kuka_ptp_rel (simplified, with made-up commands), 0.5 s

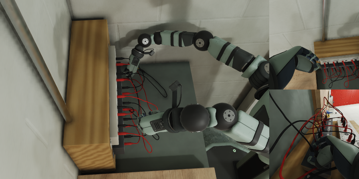R joints 98 45 23 39 -36 -51 -107, 645 -417 146, 57 -3 -82, 11 99 4, 2, tips 14 28 90, 18 47 93, 5 38 53, -9 36 47. L joints 154 -1 33 49 31 -63 28, 584 26 588, 4 -61 -79, -92 -33 20, 9, tips 13 -29 105, 18 -50 105, 3 -50 105, -10 -51 102. Torso joints 750. Base. Camera 639 380 1363, -2 -50 -87, -100 6 -1

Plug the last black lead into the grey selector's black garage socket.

R: PTP_REL {A1 -2.33, A2 -0.75, A3 3.16, A4 -3.13, A5 0.88, A6 -1.70, A7 -0.54}
R: GRIP(0.0)
R: SET_thumb({thumb_x 0.4, thumb_y 6.2, thumb_z -3.3})
R: SET_index({index_x 0.3, index_y -4.9, index_z -3.9})
L: PTP_REL {A1 -0.14, A2 -0.03, A3 -0.07, A4 -0.17, A5 -0.06, A6 -0.06, A7 -0.01}
L: GRIP(8.9)
